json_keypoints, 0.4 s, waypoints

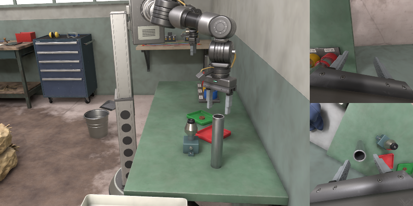R 239 -802 246, 0 1 -100, -58 81 1, 69. L 426 388 211, 0 0 -100, 47 88 0, 75. Base. Camera -79 -1738 646, 8 93 -36, 99 -11 -4
{"right": {"points": [239.2, -803.0, 366.2, 265.2, -838.6, 246.0, 213.3, -765.8, 246.4]}, "left": {"points": [426.2, 388.3, 330.5, 448.4, 430.5, 210.6, 403.9, 346.3, 210.5]}, "base": [0.0, 0.0, 0.000]}

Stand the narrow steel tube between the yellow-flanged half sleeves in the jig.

{"right": {"points": [240.4, -809.4, 304.3, 265.8, -846.1, 184.3, 214.6, -772.8, 184.3]}, "left": {"points": [426.0, 388.6, 330.4, 448.2, 430.8, 210.4, 403.6, 346.6, 210.4]}, "base": [0.1, 0.0, 0.000]}
